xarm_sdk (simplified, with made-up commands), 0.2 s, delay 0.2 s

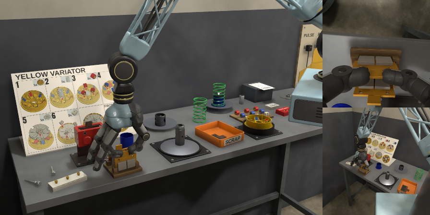R 626 358 66, 0 0 -100, 54 84 0, 15, tips 0 -21 157, 30 104 172, 0 18 160, -30 104 172. Camera 69 1185 568, 44 -84 -33, -89 -46 0
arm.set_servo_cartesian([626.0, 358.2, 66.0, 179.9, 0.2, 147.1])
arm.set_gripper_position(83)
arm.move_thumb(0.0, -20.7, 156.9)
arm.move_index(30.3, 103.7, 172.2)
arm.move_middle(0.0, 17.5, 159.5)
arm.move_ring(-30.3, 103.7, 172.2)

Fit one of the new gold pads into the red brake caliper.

arm.set_servo_cartesian([626.8, 357.8, 117.3, 179.9, 0.2, 147.1])
arm.set_gripper_position(2)
arm.move_thumb(0.0, 2.0, 142.7)
arm.move_index(30.3, 97.9, 175.7)
arm.move_middle(0.0, -19.4, 132.0)
arm.move_ring(-30.3, 97.9, 175.7)
